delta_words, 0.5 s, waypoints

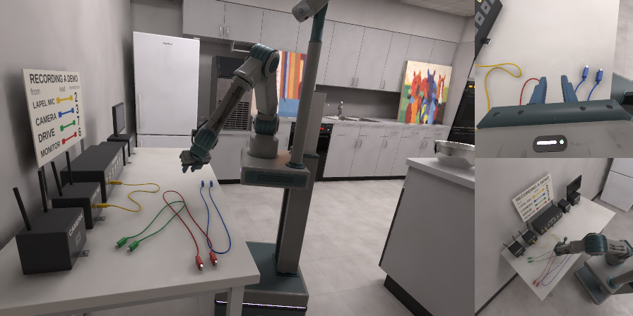R -176 360 959, -37 75 56, 84 1 54, 27. Base. Camera 470, 2 29 96, 100 -8 0

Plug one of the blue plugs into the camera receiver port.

R right 64 down 32 away 25 tipaway 3 cw 19 tipleft 1 B500500500
